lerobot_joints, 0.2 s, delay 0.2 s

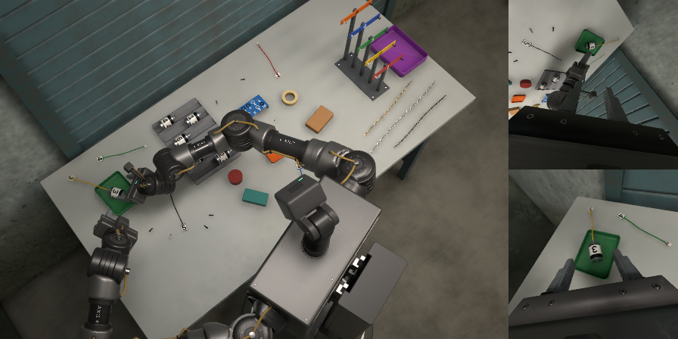R joints 79 -1 -90 66 -46 -42 -58, 712 76 115, 70 21 -68, 28 -96 -1, 70. L joints 99 50 -78 119 -66 -10 73, 581 200 317, 57 -43 -71, 82 20 54, 41. Torso joints 726. Base. Camera -69 370 1819, 25 -32 -92, -83 -56 -3
{"right_j1.pos": 78.7, "right_j2.pos": -1.4, "right_j3.pos": -89.7, "right_j4.pos": 65.9, "right_j5.pos": -46.0, "right_j6.pos": -42.5, "right_j7.pos": -58.4, "right_grip.pos": 64, "left_j1.pos": 99.2, "left_j2.pos": 49.8, "left_j3.pos": -77.7, "left_j4.pos": 119.2, "left_j5.pos": -66.3, "left_j6.pos": -10.3, "left_j7.pos": 73.4, "left_grip.pos": 37, "t1.pos": 726.1, "forward.pos": 0.0, "left.pos": 0.0, "turn_left.pos": 0.0}

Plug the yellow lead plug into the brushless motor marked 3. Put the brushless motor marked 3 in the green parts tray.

{"done": true}
